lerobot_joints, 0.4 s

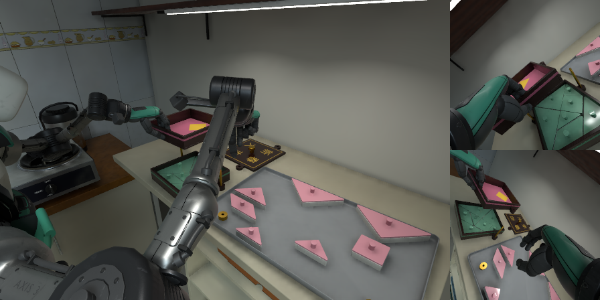R joints 129 72 -95 104 108 -60 -5, 550 -240 249, 16 12 -98, 76 61 20, 27, tips 15 26 124, 24 68 125, 6 67 125, -10 40 66, -21 39 60. L joints 68 42 -45 129 28 -86 52, 547 95 183, 43 -7 -90, -89 13 -43, 1, tips 17 -38 123, 21 -56 125, 4 -52 125, -12 -50 122, -27 -56 108. Torso joints 186. Base. Camera 156 -640 529, 60 66 -46, 73 -68 -3
{"right_j1.pos": 128.5, "right_j2.pos": 71.5, "right_j3.pos": -94.8, "right_j4.pos": 103.6, "right_j5.pos": 107.6, "right_j6.pos": -59.6, "right_j7.pos": -5.3, "right_grip.pos": 28, "right_thumb_x.pos": 15.3, "right_thumb_y.pos": 25.8, "right_thumb_z.pos": 124.1, "right_index_x.pos": 23.8, "right_index_y.pos": 67.9, "right_index_z.pos": 125.3, "right_middle_x.pos": 6.0, "right_middle_y.pos": 67.4, "right_middle_z.pos": 125.4, "right_ring_x.pos": -10.3, "right_ring_y.pos": 40.2, "right_ring_z.pos": 66.1, "right_little_x.pos": -21.5, "right_little_y.pos": 38.8, "right_little_z.pos": 59.7, "left_j1.pos": 67.7, "left_j2.pos": 42.0, "left_j3.pos": -44.5, "left_j4.pos": 128.8, "left_j5.pos": 27.9, "left_j6.pos": -86.2, "left_j7.pos": 52.0, "left_grip.pos": 1, "left_thumb_x.pos": 16.8, "left_thumb_y.pos": -37.9, "left_thumb_z.pos": 123.2, "left_index_x.pos": 21.4, "left_index_y.pos": -56.1, "left_index_z.pos": 125.0, "left_middle_x.pos": 3.6, "left_middle_y.pos": -52.1, "left_middle_z.pos": 125.0, "left_ring_x.pos": -11.7, "left_ring_y.pos": -49.8, "left_ring_z.pos": 121.6, "left_little_x.pos": -26.6, "left_little_y.pos": -55.6, "left_little_z.pos": 108.3, "t1.pos": 185.6, "forward.pos": 0.0, "left.pos": 0.0, "turn_left.pos": 0.0}

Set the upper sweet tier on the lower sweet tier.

{"right_j1.pos": 113.1, "right_j2.pos": 55.9, "right_j3.pos": -86.8, "right_j4.pos": 91.7, "right_j5.pos": 132.8, "right_j6.pos": -55.9, "right_j7.pos": -42.0, "right_grip.pos": 28, "right_thumb_x.pos": 15.4, "right_thumb_y.pos": 25.6, "right_thumb_z.pos": 124.1, "right_index_x.pos": 23.7, "right_index_y.pos": 68.1, "right_index_z.pos": 125.2, "right_middle_x.pos": 6.0, "right_middle_y.pos": 67.5, "right_middle_z.pos": 125.4, "right_ring_x.pos": -10.3, "right_ring_y.pos": 40.2, "right_ring_z.pos": 66.1, "right_little_x.pos": -21.2, "right_little_y.pos": 38.8, "right_little_z.pos": 59.8, "left_j1.pos": 68.9, "left_j2.pos": 37.4, "left_j3.pos": -48.3, "left_j4.pos": 134.4, "left_j5.pos": 24.2, "left_j6.pos": -94.1, "left_j7.pos": 56.5, "left_grip.pos": 0, "left_thumb_x.pos": 14.4, "left_thumb_y.pos": -69.9, "left_thumb_z.pos": 106.7, "left_index_x.pos": 19.4, "left_index_y.pos": -36.1, "left_index_z.pos": 115.5, "left_middle_x.pos": 4.8, "left_middle_y.pos": -43.8, "left_middle_z.pos": 120.2, "left_ring_x.pos": -11.6, "left_ring_y.pos": -44.2, "left_ring_z.pos": 118.9, "left_little_x.pos": -27.0, "left_little_y.pos": -55.0, "left_little_z.pos": 108.5, "t1.pos": 186.0, "forward.pos": 0.1, "left.pos": 0.2, "turn_left.pos": 0.0}
